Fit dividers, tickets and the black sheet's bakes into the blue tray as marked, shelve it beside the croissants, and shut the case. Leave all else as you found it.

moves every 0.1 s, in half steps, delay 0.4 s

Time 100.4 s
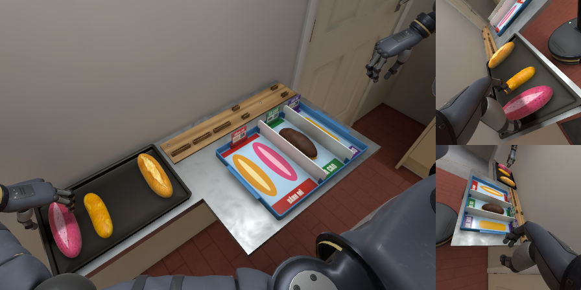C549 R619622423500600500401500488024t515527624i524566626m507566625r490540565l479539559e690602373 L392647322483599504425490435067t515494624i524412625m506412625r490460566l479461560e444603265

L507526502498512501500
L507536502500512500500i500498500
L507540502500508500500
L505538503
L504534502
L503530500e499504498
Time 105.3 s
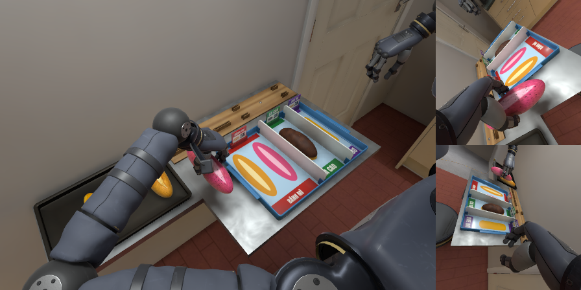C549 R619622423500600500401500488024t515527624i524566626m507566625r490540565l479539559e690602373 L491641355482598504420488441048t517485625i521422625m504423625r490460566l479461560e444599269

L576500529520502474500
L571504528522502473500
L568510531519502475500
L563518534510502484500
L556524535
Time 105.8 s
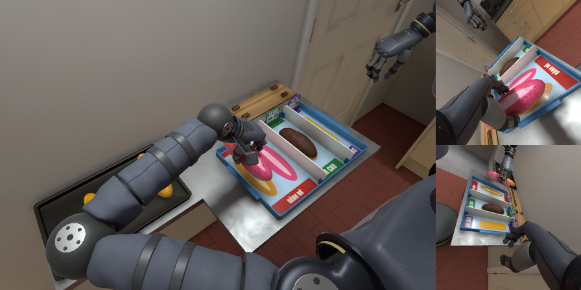C549 R619622423500600500401500488024t515527624i524566626m507566625r490540565l479539559e689602373 L516641364495599513419503441048t517485625i521422625m504423625r490460566l479461560e446598285

L541522529
L524514517e512498531
L509506505
L501500502
hold
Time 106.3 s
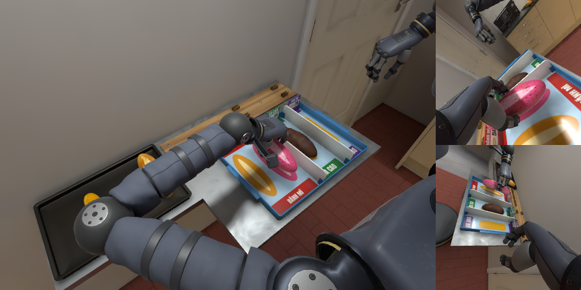C549 R619622423500600500401500488024t515527624i524566626m507566625r490540565l479539559e690602373 L534645373509597523420521444048t517485625i521422625m504423625r490460566l479461560e449605296

hold
hold
L499516498501500502500
L499534498
L497546500
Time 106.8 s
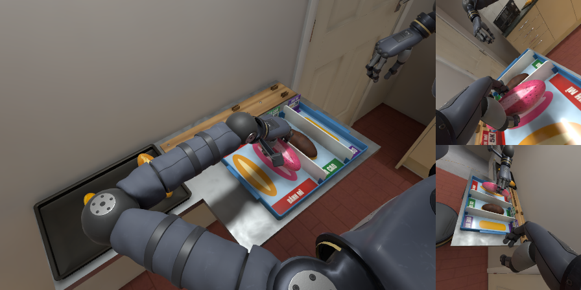C549 R619622423500600500401500488024t515527624i524566626m507566625r490540565l479539559e689602373 L536646375509597523420521444048t517485625i521422625m504423625r490460566l479461560e450605300

L498550501
L500544500
L500536500
L500524500
L500514500
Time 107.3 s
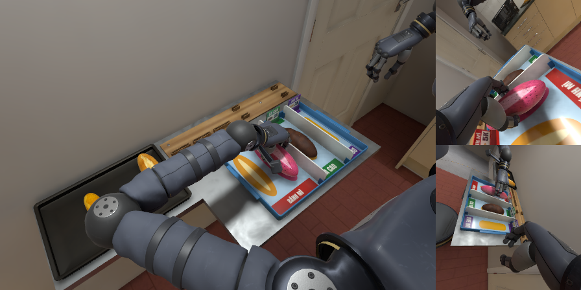C549 R619622423500600500401500488024t515527624i524566626m507566625r490540565l479539559e689602373 L536653375508597523420521444048t517485625i521422625m504423625r490460566l479461560e450608300

hold
hold
hold
Lt498508500i503491500m503491500
Lt497509500i503490500m504489500
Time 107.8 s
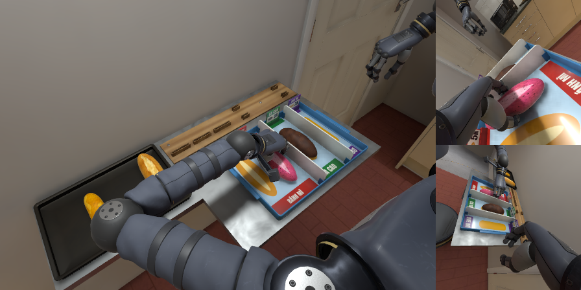C549 R619622423500600500401500488024t515527624i524566626m507566625r490540565l479539559e689602373 L536661375508597524420521444047t517485624i521422625m504423625r490460566l479461560e451613300

Lt497509500i503490500
Lt499503500i501498500m501498500
L499494498i500502500m499501500
L499482498i499503500m499502500
L500464500t500499500
L502446499
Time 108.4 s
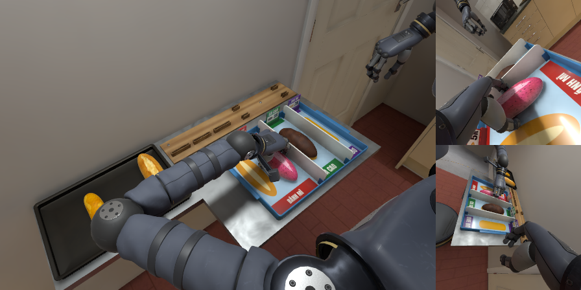C549 R619622423500600500401500488024t515527624i524566626m507566625r490540565l479539559e689602373 L536661375508597524420521444064t515492625i524413625m507413625r490460566l479461560e451613300

L494432499e496456498
Re502500499 L484422500
L463430498498500501500
L436456497498500504500
L412482495
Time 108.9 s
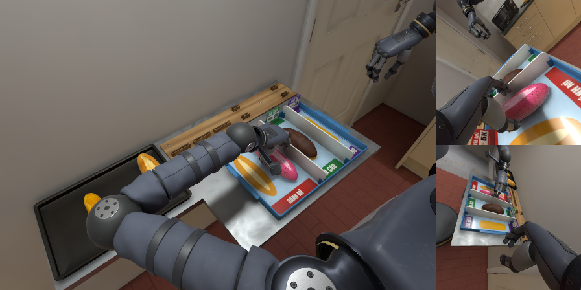C549 R619622423500600500401500488024t515527624i524566626m507566625r490540565l479539559e689602373 L535652375508597524420521444063t515493625i524415625m506415625r490460566l479461560e450609300

L398490496497500502500
L394494495497500502500
L394494495497500502500
L394496495498500504500
L395496496497500505500
